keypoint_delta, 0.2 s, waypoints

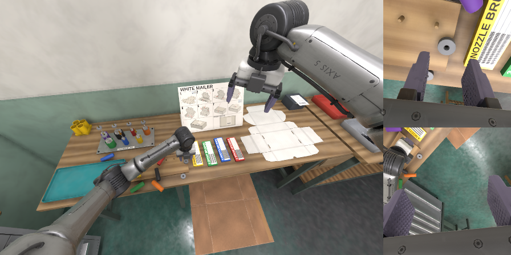R 161 249 313, 0 100 0, 91 0 -42, 94. L -31 667 363, 0 100 0, 98 0 17, 43. Camera 741, 0 76 65, 100 0 0

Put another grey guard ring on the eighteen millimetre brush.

R500500500 L499508500501500500501499500
